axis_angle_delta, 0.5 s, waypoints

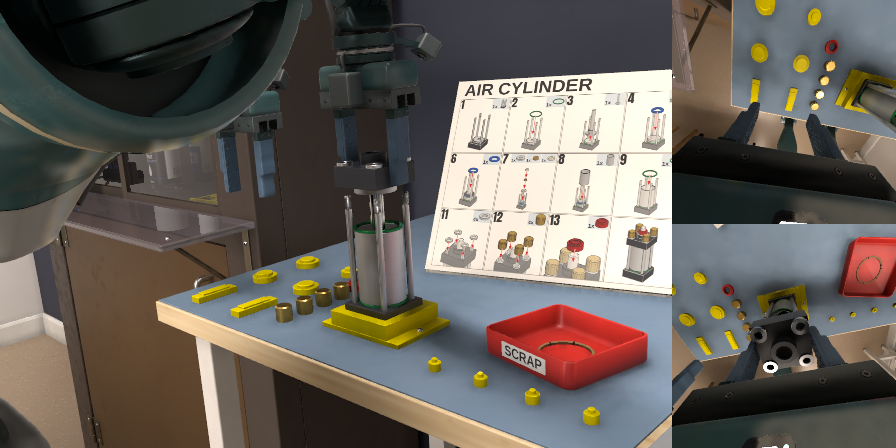R 448 30 186, 1 0 -100, 1 -100 0, 65. L 418 235 161, 0 1 -100, 0 -100 -1, 66. Base. Camera -113 -530 310, 65 73 -22, 73 -68 -8

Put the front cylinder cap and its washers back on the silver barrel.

right position: 0.0 0.0 -3.0; gripper: 5.9
left position: 0.0 0.0 0.0
base: 0.0 0.0 0.0
